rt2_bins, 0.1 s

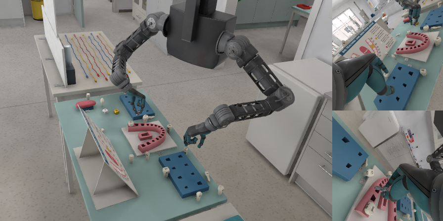R 317 -129 117, 27 35 -90, -78 63 1, 5, tips 16 32 124, 16 58 126, 7 45 63, -10 43 56. L 419 279 170, 1 0 -100, -51 86 -1, 28, tips 15 -17 124, 15 -77 125, 6 -44 74, -10 -40 66. Base. Camera 1443 750 1082, -71 -44 -55, -58 81 9

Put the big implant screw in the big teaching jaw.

0 138 150 130 141 118 126 255 128 128 128 128 128 128 128 128 128 128 128 128 128 128 128 128 128 128 180 128 128 128 128 128 128 128 128 128 128 128 128 128 128 128
